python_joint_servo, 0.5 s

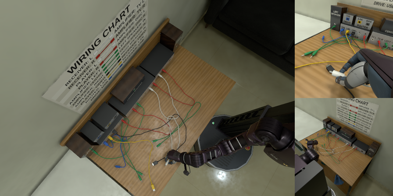R joints 17 -1 34 113 158 80 -125, 463 -408 86, 50 2 -86, 5 -100 0, 3, tips 13 27 105, 13 49 105, 5 38 54, -9 35 48, -18 35 43. Torso joints 642. Base. Camera 452 -564 1240, -19 -15 -97, -61 79 0
arm.servo_j([0.292, -0.019, 0.594, 1.977, 2.750, 1.405, -2.184])
arm.gripper.move(0.003)
arm.move_thumb(0.013, 0.027, 0.105)
arm.move_index(0.013, 0.049, 0.105)
arm.move_middle(0.005, 0.038, 0.054)
arm.move_ring(-0.009, 0.035, 0.048)
arm.move_little(-0.018, 0.035, 0.043)
torso.move(0.642)
base.move(0.000, 0.000, 0.000)

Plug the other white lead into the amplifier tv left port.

arm.servo_j([0.500, -0.175, 0.776, 2.039, 2.635, 1.411, -2.471])
arm.gripper.move(0.000)
arm.move_thumb(0.016, 0.039, 0.101)
arm.move_index(0.015, 0.039, 0.101)
arm.move_middle(0.005, 0.038, 0.053)
arm.move_ring(-0.009, 0.036, 0.047)
